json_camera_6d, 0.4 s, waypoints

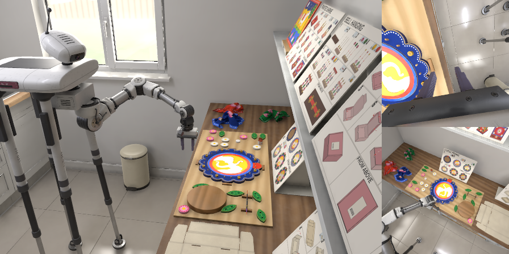R -17 119 1844, 2 91 42, -98 -6 18, 45. Base. Camera 1005, -2 -90 -43
{"arm": {"position": [-0.017, 0.119, 1.844], "rotation": [-0.187, 0.420, -0.888, -0.982, -0.059, 0.179], "gripper": 0.045}, "base": [0.000, 0.000, 0.000]}

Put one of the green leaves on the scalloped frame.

{"arm": {"position": [-0.017, 0.119, 1.844], "rotation": [-0.187, 0.420, -0.888, -0.982, -0.059, 0.179], "gripper": 0.046}, "base": [0.015, 0.011, 0.000]}
